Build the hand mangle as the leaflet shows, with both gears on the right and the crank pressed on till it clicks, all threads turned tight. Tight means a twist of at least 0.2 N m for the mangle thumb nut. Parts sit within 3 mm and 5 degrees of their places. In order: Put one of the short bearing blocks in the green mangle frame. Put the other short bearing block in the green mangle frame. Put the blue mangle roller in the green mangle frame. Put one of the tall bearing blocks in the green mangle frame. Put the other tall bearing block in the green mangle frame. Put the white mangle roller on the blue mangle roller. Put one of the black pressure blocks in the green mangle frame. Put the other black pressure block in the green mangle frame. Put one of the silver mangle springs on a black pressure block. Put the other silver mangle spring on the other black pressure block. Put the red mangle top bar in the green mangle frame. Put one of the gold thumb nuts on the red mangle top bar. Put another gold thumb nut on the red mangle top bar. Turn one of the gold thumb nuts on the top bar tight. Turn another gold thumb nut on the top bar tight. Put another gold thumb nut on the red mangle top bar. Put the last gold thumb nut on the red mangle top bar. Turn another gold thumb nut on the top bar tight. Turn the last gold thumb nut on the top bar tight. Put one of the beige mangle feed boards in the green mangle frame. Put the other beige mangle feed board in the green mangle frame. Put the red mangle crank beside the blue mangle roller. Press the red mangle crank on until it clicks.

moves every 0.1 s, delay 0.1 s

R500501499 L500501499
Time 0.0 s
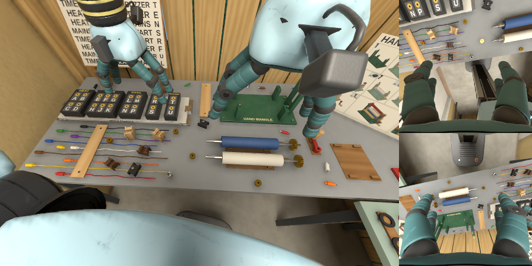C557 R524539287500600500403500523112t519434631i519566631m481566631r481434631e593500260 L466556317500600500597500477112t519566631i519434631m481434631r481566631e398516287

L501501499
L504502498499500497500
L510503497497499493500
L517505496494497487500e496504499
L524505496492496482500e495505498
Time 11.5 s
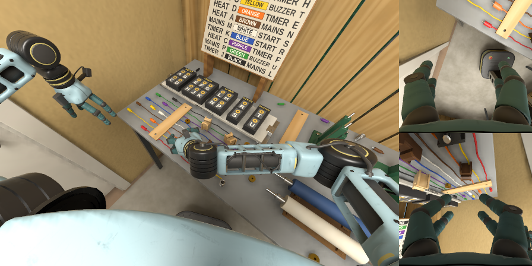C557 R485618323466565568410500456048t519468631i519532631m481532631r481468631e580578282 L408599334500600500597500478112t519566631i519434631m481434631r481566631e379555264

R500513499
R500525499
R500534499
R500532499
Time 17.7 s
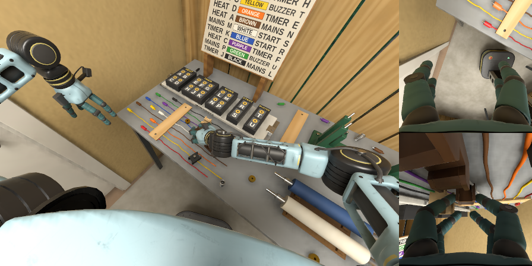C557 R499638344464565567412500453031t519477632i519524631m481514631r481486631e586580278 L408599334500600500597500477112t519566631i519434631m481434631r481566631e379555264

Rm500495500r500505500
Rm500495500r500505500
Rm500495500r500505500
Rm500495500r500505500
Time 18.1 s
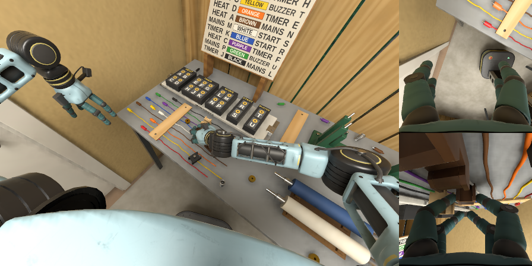C557 R499638344464565567412500453032t519477632i519525631m481509631r481491631e586580278 L408599334500600500597500477112t519566631i519434631m481434631r481566631e379555264

Rm500495500r500505500
Rt500506499i500494499m500495498r500505498
Ri500496501m500497500r500503500
Rt500501499i500500501m500498499r500502499
Rt500504499i500494499m500492497r500508497
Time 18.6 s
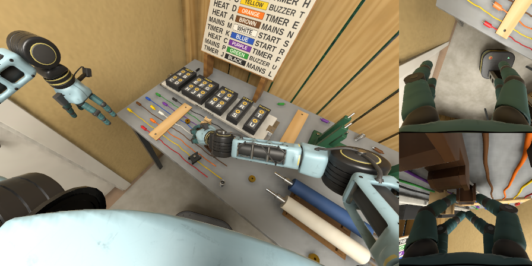C557 R499638344464564567412500452029t519480631i519525631m481507632r481493632e586580278 L408599334500600500597500478112t519566631i519434631m481434631r481566631e379555264

Rt500508497i500486495m500486493r500514493
Rt500511497i500482494m500482491r500518491
Rm500483491r500517491
Rm500483491r500517491
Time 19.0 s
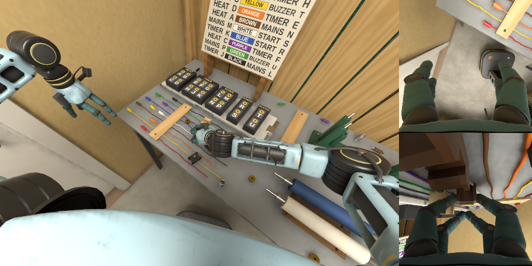C557 R499638344464565567412500453027t519480631i519523631m481505631r481495631e586580278 L408599334500600500597500478112t519566631i519434631m481434631r481566631e379555264

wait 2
R500488499
R500474499
R500457499500502500500e508476508
R502446499500504500500
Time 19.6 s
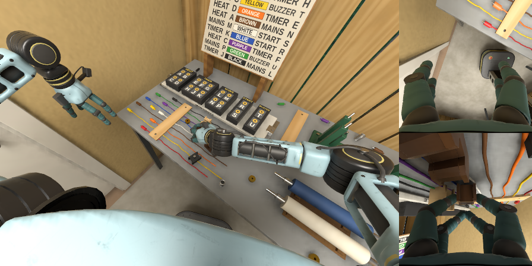C557 R499633344464564567412500453027t519480631i519523631m481505631r481495631e588577279 L408599334500600500597500478112t519566631i519434631m481434631r481566631e379555264

R507437498500507500500
R516434496500510500500
R537446492500512500500
R557464489500513500500
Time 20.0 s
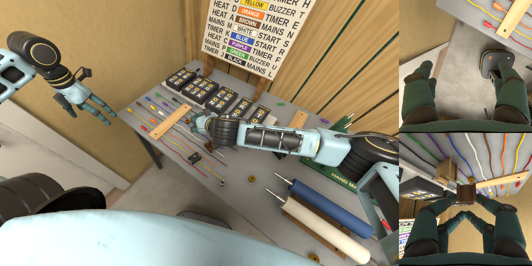C557 R503612344470565570408500460027t519480631i519523631m481505631r481495631e593567281 L408599334500600500597500478112t519566631i519434631m481434631r481566631e379555264

R572482486500513500500e550486468
R578493486501512500500e550489460
R580499485501512500500e549489453
R578501486500512500500
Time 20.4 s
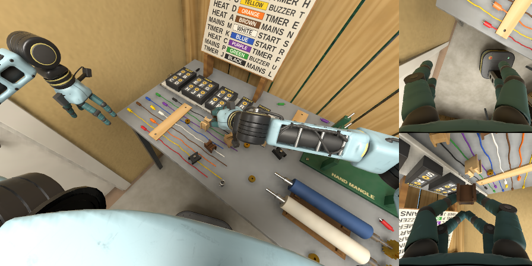C557 R526605340480564574403500474027t519480631i519523631m481505631r481495631e610563268 L408599334500600500597500478112t519566631i519434631m481434631r481566631e379555264

R570502487500511500500
R557502489500509500500
R536502492
R518501496
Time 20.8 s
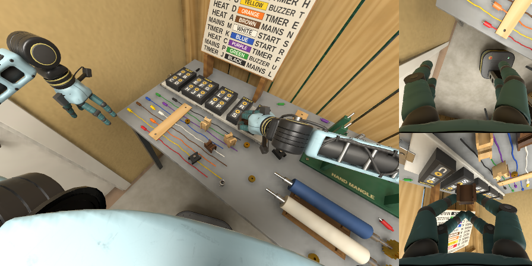C557 R549605336489564576401500486027t519480631i519523631m481505631r481495631e621560254 L408599334500600500597500478112t519566631i519434631m481434631r481566631e378555264

hold
hold
hold
hold
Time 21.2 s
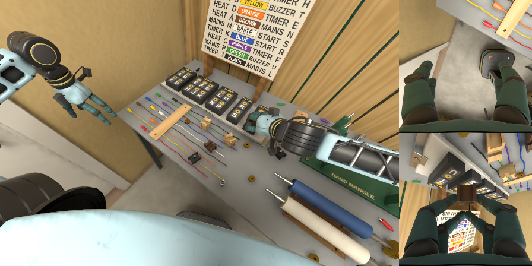C557 R552605336490564576401500487027t519480631i519523631m481505631r481495631e621560253 L408599334500600500597500478112t519566631i519434631m481434631r481566631e379555264

R500498499 L500498499e500495501
R500493499e500491501 L500493499e500491500
R500486499e500485501 L500487499e500485500
R500481499i500483494e500480500 L500480499e500481500
R500475499e500476500 L500475499e500476500
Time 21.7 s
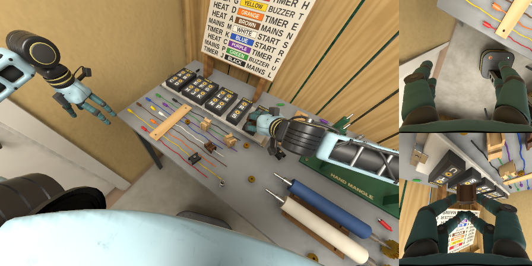C557 R552605336490564576401500487027t519480631i519523631m481505631r481495631e621558253 L408598334500600500597500478112t519566631i519434631m481434631r481566631e379553264

R500470499e500472500 L500470499e500473501
R500470499e500472500 L500470499e500472500
R501472499e500472500 L500472499e500472500
R501474499e500474500 L500474499e500474500
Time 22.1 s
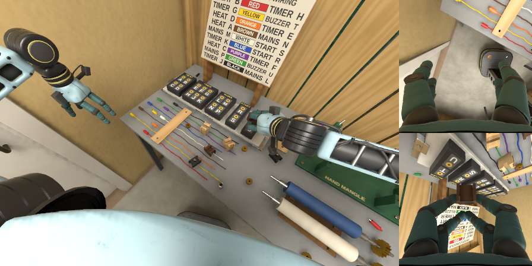C557 R552604336490564576401500487027t519480631i519523631m481505631r481495631e622558253 L408597334500600500597500478112t519566631i519434631m481434631r481566631e379553264

R500476499e500476500 L501476499e500476500
R500476499e500476500 L501476499e500476500
R500476499e500475500 L500476499e500475500
R500475499e500474500 L500475499e500475500
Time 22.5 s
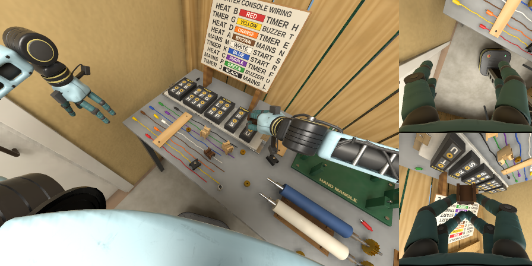C557 R552603336490564576401500487027t519480631i519523631m481505631r481495631e622558253 L408597334500600500597500478112t519566631i519434631m481434631r481566631e379553264

R500474499e500473500 L500474499e500474500
R500474499e500473500 L500474499e500473500
R500474499e500473500 L500474498e500472499
R500474498e500473500 L500474498e500472499
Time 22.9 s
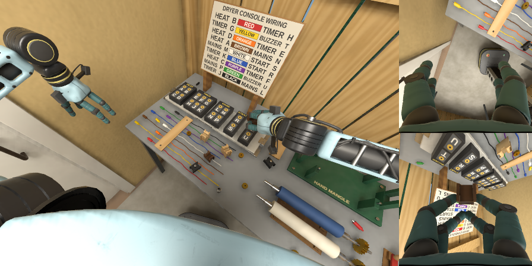C557 R552603336490564576401500487027t519480631i519523631m481505631r481495631e622558253 L408597334500600500597500478112t519566631i519434631m481434631r481566631e379553264

R500474498e500473500 L500474499e500473500
R501474498e500474500 L500474499e500474500
R501477499e500476500 L500477499e500476500
R500478499e500478500 L501479499e500477500
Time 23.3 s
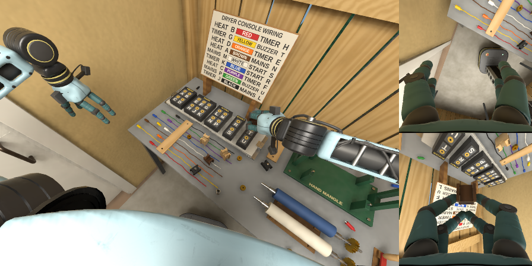C557 R552603336490564576401500487027t519480631i519523631m481505631r481495631e622558253 L408597334500600500597500478112t519566631i519434631m481434631r481566631e379553264

R500478499e499477501 L501478499e500477500
R500477499e500477501 L500477499e501477500
R500479499e500478500 L500478499e500479500
R500481499e499479500 L500481498e500479500
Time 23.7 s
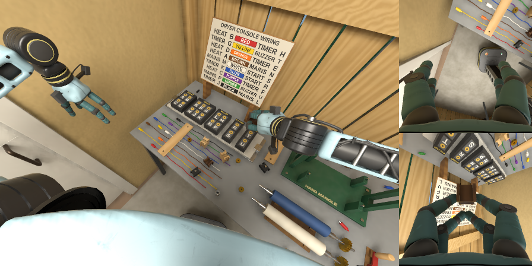C557 R552603336490564576401500487027t519480631i519523631m481505631r481495631e622558253 L408597334500600500597500478112t519566631i519434631m481434631r481566631e379553264

R500485499e499480500 L500485499e500479499
R500490499 L500490499e500483500
L500496499
hold
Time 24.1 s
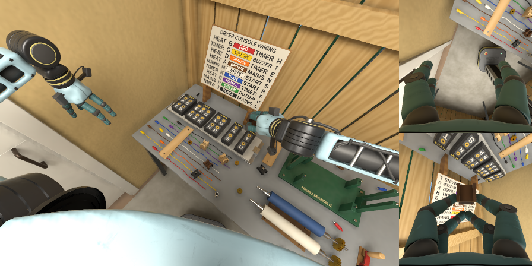C557 R552605336490564576401500487027t519480631i519523631m481505631r481495631e621560253 L408599334500600500597500478112t519566631i519434631m481434631r481566631e379554264

hold
hold
hold
B503495493
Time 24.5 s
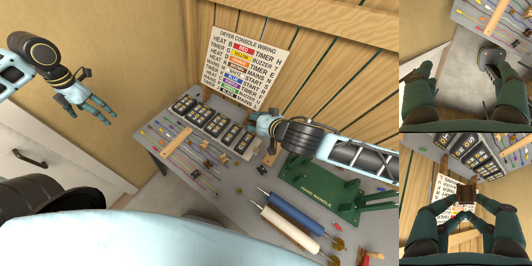C557 R552605336490564576401500487027t519480631i519523631m481505631r481495631e621560253 L408599334500600500597500478112t519566631i519434631m481434631r481566631e379554264

B508485479
B515472462
B520461448
B523453437
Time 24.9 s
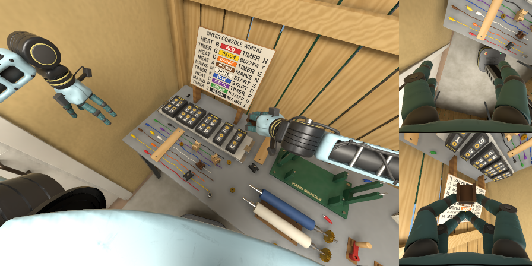C557 R553605336490564576401500487027t519480631i519523631m481505631r481495631e623560253 L408599334500600500597500477112t519566631i519434631m481434631r481566631e380554264

B525448430
B526447427
B526448429
B523452434
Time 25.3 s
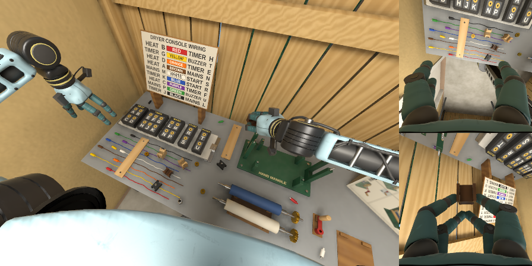C557 R552605336490564576401500487027t519480631i519523631m481505631r481495631e621560252 L407599334500600500597500478112t519566631i519434631m481434631r481566631e378554264

B520459444
B516469457
B511481473
R495499498 B504492489
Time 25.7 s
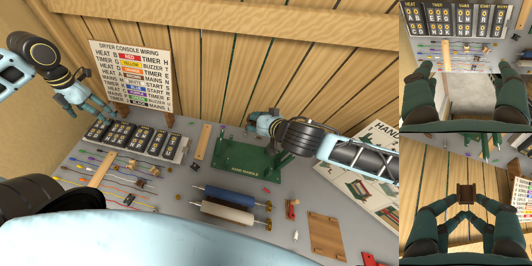C557 R551605335489564576401499487026t519480631i519523631m481505631r481495631e619560252 L407598333499600500597501478112t519566631i519434631m481434631r481566631e376554263

hold
hold
hold
hold
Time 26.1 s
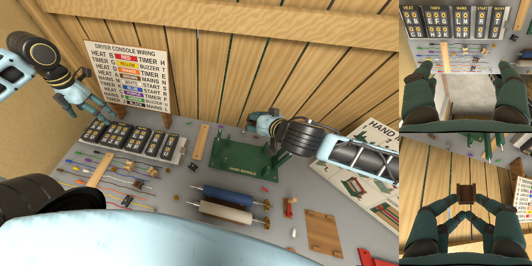C557 R552605336490564576401500487026t519480631i519523631m481505631r481495631e622560253 L408599334500600500597500478112t519566631i519434631m481434631r481566631e380554264

hold
hold
hold
R501502498 L499504497499499500500t500499500i500501500m500501500r500499500
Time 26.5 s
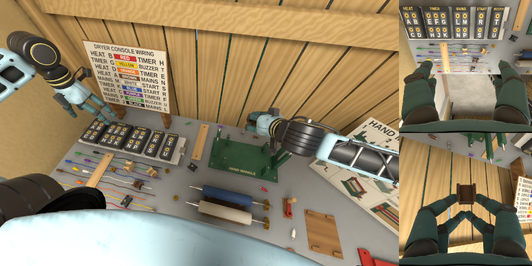C557 R552605336490564576401500487026t519480631i519523631m481505631r481495631e621560253 L408599334500600500597500478112t519566631i519434631m481434631r481566631e378554264

R516509496500503500500 L500519492495491499500t500488500i500512500m500512500r500488500
R534519493500507500500t500509497i500482493 L502538486491482499500
R552528490500511500500 L502557480486473499500t500489500i500511500m500511500r500489500
R561533488500513500500 L502568475483468498500t500489499i500511499m500511499r500489499
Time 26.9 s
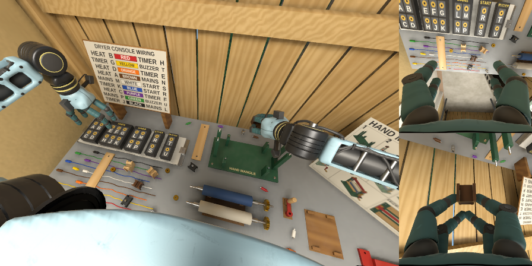C557 R561610334494564577400500493026t519480631i519522630m481505631r481495631e624561246 L408609330502600491600498495093t519554631i519445631m481445631r481555631e379554264

R566536488500514500500 L501574473481466497500t500489500i500511500m500511500r500489500
R567537488500514500500 L501576472482465496500t500489500i500511500m500511500r500489500
R567537488500514499500 L500576473482465495500t500488500i500512500m500512500r500488500
R565537487500513499500 L500576472483465493500t500488500i500511500m500511500r500488500e509500525
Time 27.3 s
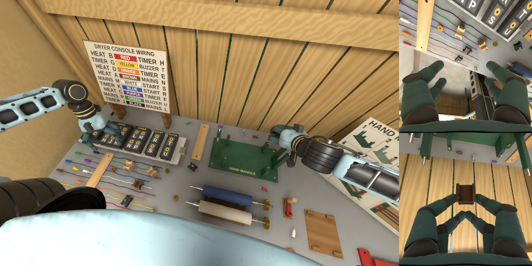C557 R585623331507564576400500510026t519479631i519522630m481505631r481495631e627561234 L409635321515595471593497536068t519541631i519457631m481457631r481543631e380552270

R558538488500512499500e501500485 L500576472484465491500t500495500i500511500m500511500r500489500e512506529
R547539490500510500500 L500576472486465489500t500495500i500505500m500505500r500495500e514520526
R530540494 L500577472487464488500t500499500i500501500m500501500r500499500e517533526
R514540497500503500500 L499576473488465487500t500492499i500509499m500509499r500491499e519547518
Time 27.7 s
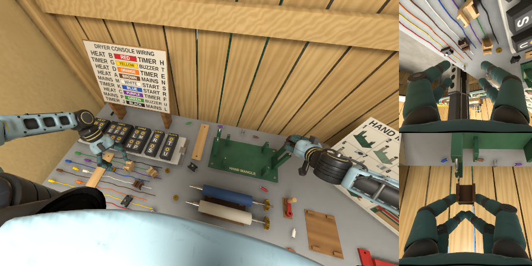C557 R602636328516564575402500521026t519479631i519522630m481505631r481495631e627562230 L410661311540585464570498572051t519533631i519466631m481466631r481534631e385557281

R503528498 L499568476490468488500t500499500i500501500m500501500r500499500e521553511
R500515498 L499556480493474490500t500493499i500511498m500511498r500489498e519553500
R500504498 L500535486496483494500t500502500i500498500m500498500r500502500
L501517492i500498500m500498500
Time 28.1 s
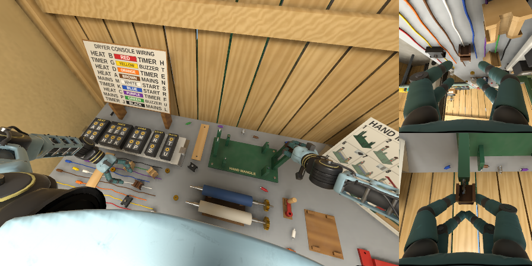C557 R604643328517564575403500522026t519479631i519522630m481505631r481495631e627565232 L410681304560575471542500591040t519528631i519472630m481472630r481527630e392575283

hold
hold
hold
hold
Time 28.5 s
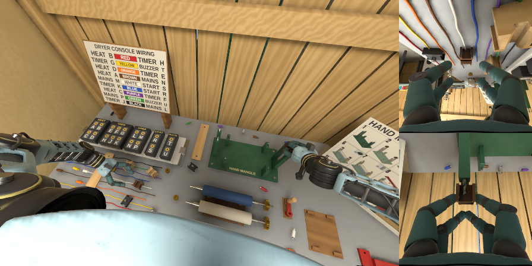C557 R604643328517564575403500522026t519479631i519522630m481505631r481495631e626565232 L410683303561574473540500591047t519532631i519468631m481468631r481532631e392576283

hold
hold
R499500499 L499501500
hold
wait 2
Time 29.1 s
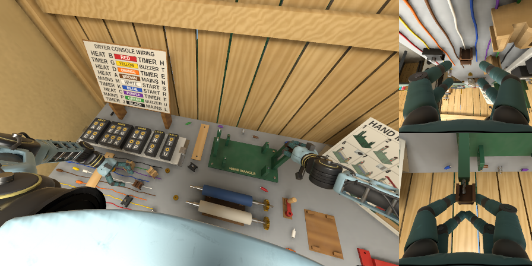C557 R603643328517564575403500522026t519479631i519522630m481505631r481495631e626565232 L410683304561574473541500591047t519532631i519468631m481468631r481532631e392576283

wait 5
L508507496
L516514492e503509497
L523521490e505515495
L523522490e506517494
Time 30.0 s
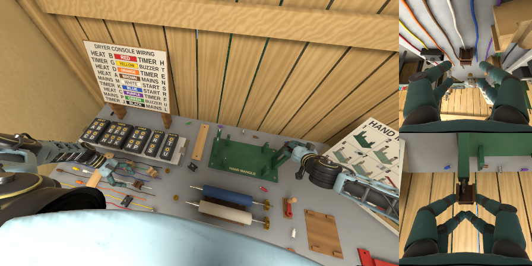C557 R603643328517564575403500522026t519479631i519522630m481505631r481495631e626565232 L413685302561574473541500591047t519532631i519468631m481468631r481532631e393579282

L519521491e507517495
L514517493e506514495
L508511495
hold
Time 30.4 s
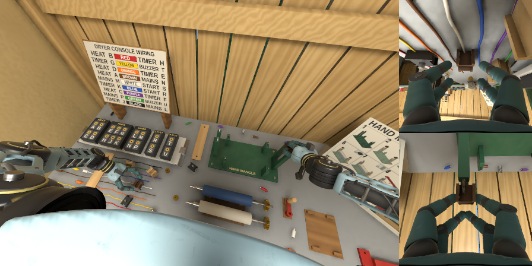C557 R603643328517564575403500522026t519479631i519522630m481505631r481495631e626565232 L420692300561574473541500591047t519532631i519468631m481468631r481532631e395584281

hold
Lt500495500i500505500m500505500r500495500
hold
Lr500495500
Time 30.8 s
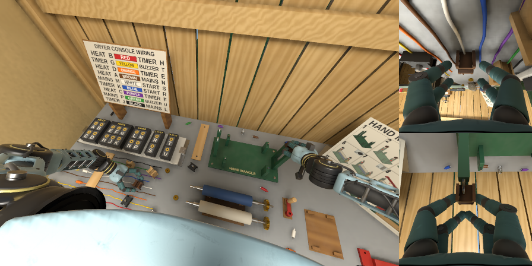C557 R603643328517564575403500522026t519479631i519522630m481505631r481495631e626565232 L420692299561574473541500591043t519529631i519470631m481470631r481530631e395584281

Lt500496500i500505500m500505500r500495500
Lt500496500i500505500m500505500r500495500
Lt500496500i500505500m500505500r500495500
Lt500496500i500505500m500505500r500495500
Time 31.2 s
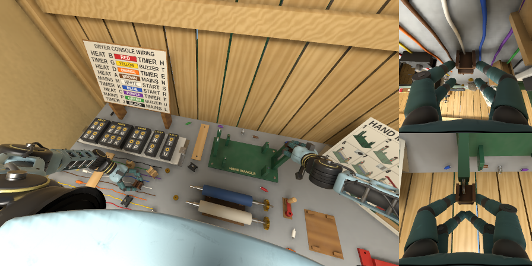C557 R603643328517564575403500522026t519479631i519522630m481505631r481495631e626565232 L420692299561574473541500591033t519524631i519476631m481476631r481525631e395584281

Lt500496500i500505500m500505500r500495500
Lt500501500i500499500m500505500r500495500
Li500499500m500505500r500495500
Lm500505500r500495500
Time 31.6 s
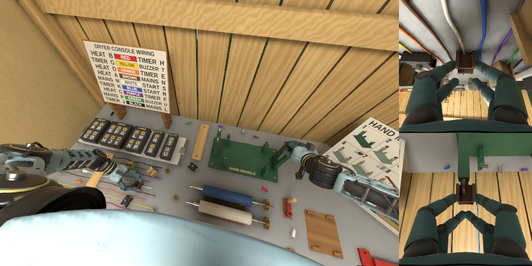C557 R603643328517564575403500522026t519479631i519522630m481505631r481495631e626565232 L420692299561574473541500591031t519523631i519477631m481481631r481519631e395584281

Lm500505500r500495500
Lm500505500r500495500
Lm500505500r500495500
Lm500505500r500495500
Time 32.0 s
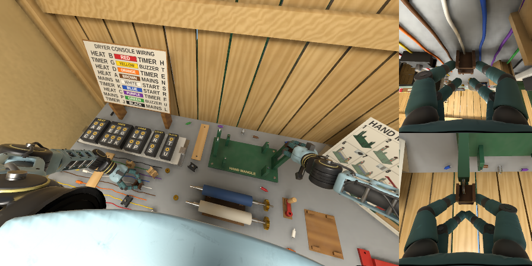C557 R603643328517564575403500522026t519479631i519522630m481505631r481495631e626565232 L420692299561574473541500591032t519524631i519476631m481487631r481513631e395584281

Lm500505500r500495500
Lm500505500r500495500
Lm500505500r500495500
Li500501500m500503500r500497500
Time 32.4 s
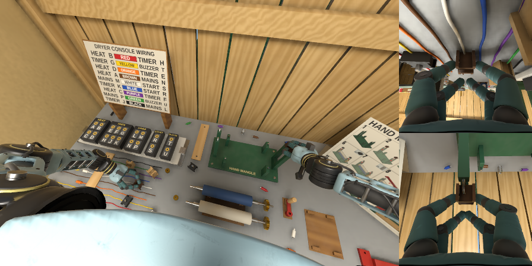C557 R603643328517564575403500522026t519479631i519522630m481505631r481495631e626565232 L420692299561574473541500591032t519524631i519476631m481492631r481508631e395584281

Lt500495499i500508498m500505497r500494497
Lt500496500i500505500m500503500r500497500
Lt500500501i500501500m500501500r500499500
Lt500497499i500507498m500507497r500493497
Lt500492497i500514495m500513493r500487493
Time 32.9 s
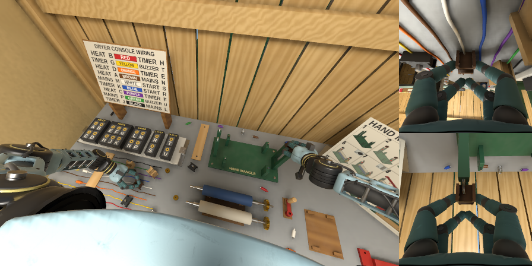C557 R603643328517564575403500522026t519479631i519522630m481505631r481495631e626565232 L420692299561574473541500591030t519523631i519477632m481493632r481507632e395584281

Lt500489496i500517494m500517491r500483491
hold
hold
R501502500 Li500517494
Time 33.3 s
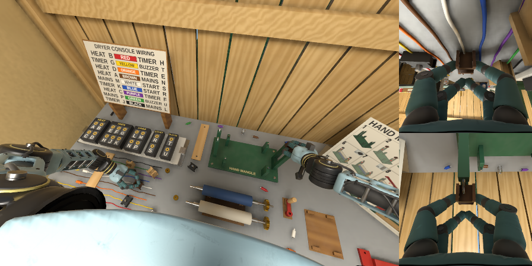C557 R603643328517564575403500522026t519479631i519522630m481505631r481495631e626565232 L420692299561574473541500591027t519522630i519479631m481495631r481505631e395584281

R502503501500501499500
R502505502501501499500
R502505502501501499500
R502506501501501499500
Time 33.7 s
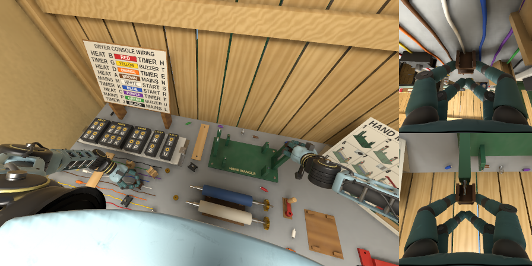C557 R604644329518563575403501523026t519479631i519522630m481505631r481495631e626566233 L420692299561574473541500591027t519522630i519479631m481495631r481505631e395584281

R501507500
R501508499
R500508499
R500506499
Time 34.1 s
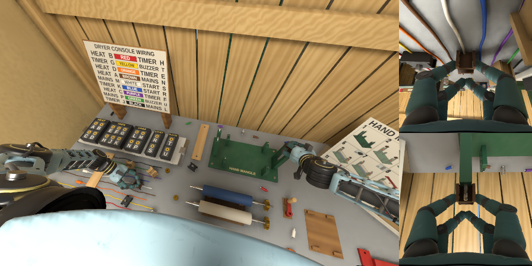C557 R604646329519563575403501524026t519479631i519522630m481505631r481495631e626567234 L420692299561574473541500591027t519522630i519479631m481495631r481505631e395584281

hold
hold
hold
R500511499501500500500
R500522499502500500500
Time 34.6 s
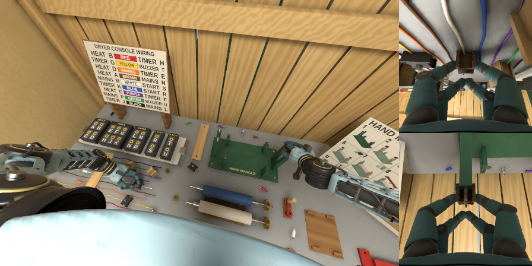C557 R604648329519563575403501524026t519479631i519522630m481505631r481495631e625568235 L420692299561574473541500591027t519522630i519479631m481495631r481505631e395584281

R500532499
R500537499
R500539499
R500540499
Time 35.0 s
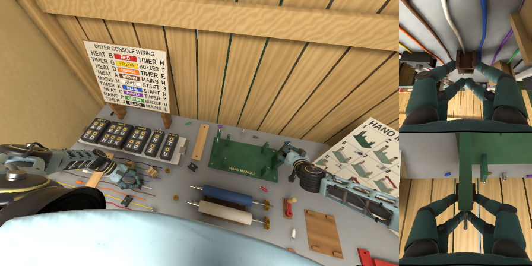C557 R604658329519561577403501524026t519479631i519522630m481505631r481494631e623575238 L420692300561574473541500591027t519522630i519479631m481495631r481505631e395584281

R500545501t500512496i500485495
R500541501
R500537500
R501532500e486517511
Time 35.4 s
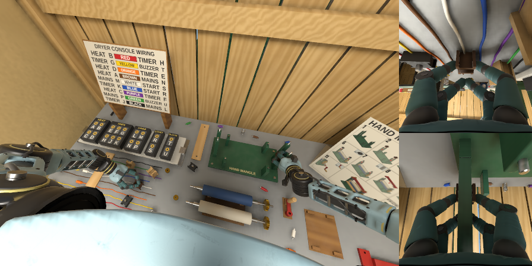C557 R604673329519561577403501524026t519480631i519522630m481505631r481494631e617583241 L420692300561574473541500591027t519522630i519479631m481495631r481505631e395584281

R501526500
R501518501
R500511501
R500505501
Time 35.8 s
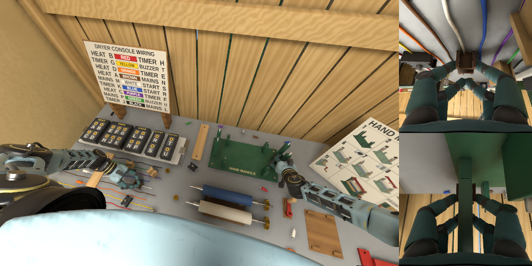C557 R604680329519561577403501524026t519480631i519522630m481505631r481494631e614587243 L420693300561574473541500591027t519522630i519479631m481495631r481505631e395584281

hold
hold
R500501500500500500500
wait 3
Rt500507498i500490497m500490495r500511495
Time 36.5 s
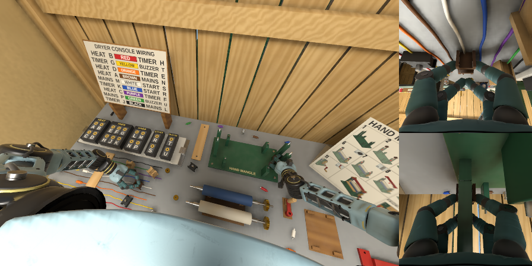C557 R604680329519561577403501524029t518478631i519524631m481506631r481493632e614587243 L420693300561574473541500591027t519522630i519479631m481495631r481505631e395584281

Rt500501500i500498500m500498500r500502500
Rt500498500i500502500m500502500r500498500
Rt500496500i500504500m500505500r500495500
Rt500492500i500508500m500512500r500488500
Rt500488500i500512501m500525500r500477500
Rt500493500i500507500m500527499r500478499
Rt500499500i500501500m500515499r500487499
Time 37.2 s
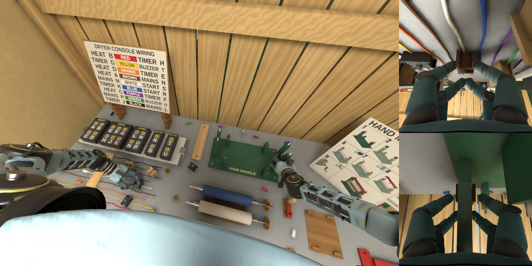C557 R604680329519561577403501524049t518468631i519533631m481525631r481475632e614587243 L420693299561574473541500591027t519522630i519479631m481495631r481505631e395584281

Rt500503500i500496500m500504499
Rm500499500
hold
hold
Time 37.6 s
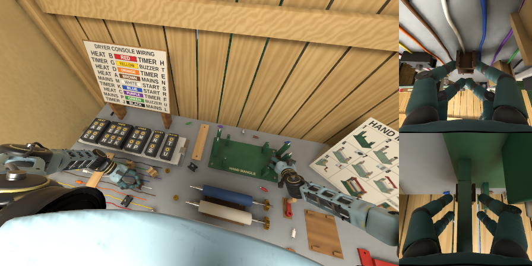C557 R604680329519561577403501524043t518471631i519529631m481530631r481471631e614587243 L420693299561574473541500591027t519522630i519479631m481495631r481505631e395584281

R499497494 L501496499
R496486481 L501485500
R491476465 L502473502500501500500
R486469449 L505467504500506499500
R482472439500500500500m500499500 L510466507500513499500
